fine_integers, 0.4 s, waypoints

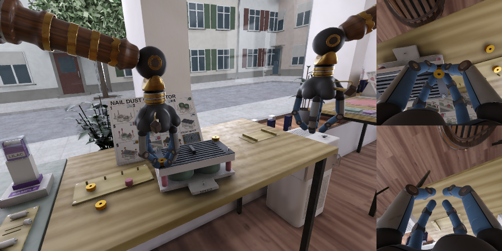R 314 -477 147, 0 0 -100, 94 33 0, 30, tips 0 -25 178, 25 0 179, 0 25 178, -25 0 179. L 480 53 111, 0 0 -100, -39 92 0, 23, tips 0 20 178, 21 0 177, -1 -22 178, -20 5 178. Base. Camera 8 219 378, 83 -47 -31, -51 -86 -6
31365,-47686,14683,-18137,-25649,-6,3032,0,-2525,17849,2501,25,17883,35,2467,17840,-2496,-37,17862,47968,5348,11131,-6187,30744,50,2255,0,2036,17768,2134,-42,17741,-138,-2179,17772,-1965,464,17764,0,0,0

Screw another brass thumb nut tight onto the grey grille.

31357,-47692,14701,-18136,-25610,-42,3072,0,-2531,17848,2536,18,17898,83,2443,17843,-2530,-29,17877,47941,5339,11222,3307,31191,-49,760,0,326,16742,-330,-26,16213,77,296,16290,462,-322,16346,4,-1,-2
